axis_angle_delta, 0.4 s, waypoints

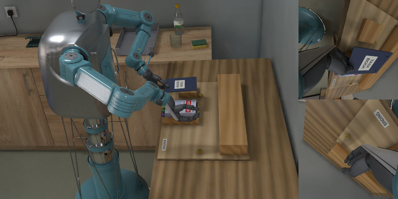R 528 -199 1028, 100 0 0, 0 0 -100, 17, tips 15 31 124, 21 63 125, 4 63 125. L 376 87 965, 86 -50 -10, 8 -7 99, 0, tips 16 -38 124, 22 -50 125, 5 -52 124. Base. Camera 599 -1634 2138, -15 80 -58, 99 11 -10

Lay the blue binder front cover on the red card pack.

right position: 0.0 0.0 0.0; gripper: 1.7; thumb: -0.1 0.0 0.0; index: 0.0 0.0 0.0; middle: 0.0 0.0 0.0
left position: 0.5 -8.6 0.3; rotation: 0.75 0.66 0.04 3.3; thumb: 0.7 -4.0 -2.3; index: -0.3 2.4 -1.3; middle: 0.0 1.1 -0.6
base: 0.0 0.0 0.0
